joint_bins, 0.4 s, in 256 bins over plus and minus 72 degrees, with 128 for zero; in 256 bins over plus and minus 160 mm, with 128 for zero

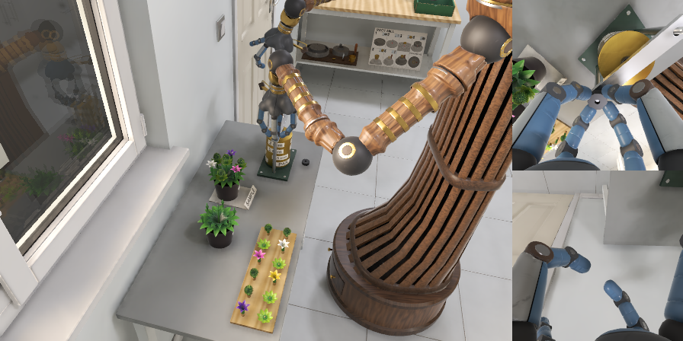R joints 68 75 -99 120 55 -80 19, 661 -331 279, 35 -5 -94, 76 60 25, 36, tips 0 -28 163, 146 0 157, 0 28 162, -146 0 157. L joints 32 49 -79 105 51 -108 143, 609 43 205, 0 0 -100, -18 -98 0, 25, tips 0 23 178, 22 -4 178, -5 -22 178, -22 3 178. Torso joints 459. Camera 617 1286 1098, 4 -75 -66, -100 -6 2

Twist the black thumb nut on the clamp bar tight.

128 128 128 128 128 128 128 46 128 128 128 128 128 128 128 128 128 128 128 128 130 143 115 128 141 141 105 12 128 126 126 124 132 126 131 131 126 129 124 127 127
